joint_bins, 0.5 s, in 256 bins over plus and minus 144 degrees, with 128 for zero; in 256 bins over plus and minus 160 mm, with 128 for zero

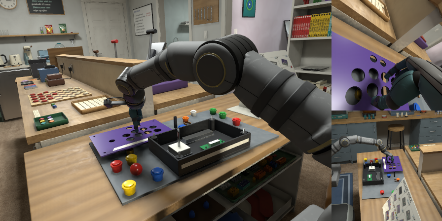R joints -17 51 -8 56 -29 47 60, 680 74 71, 3 -3 -100, 86 -51 4, 28, tips 13 11 104, 13 67 105, 5 37 63. Torso joints 447. Base. Camera 11 336 358, 82 -47 -31, -51 -86 -6

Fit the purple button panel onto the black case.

128 128 128 128 128 128 128 87 128 128 128 128 128 128 128 128 128 128 139 140 128
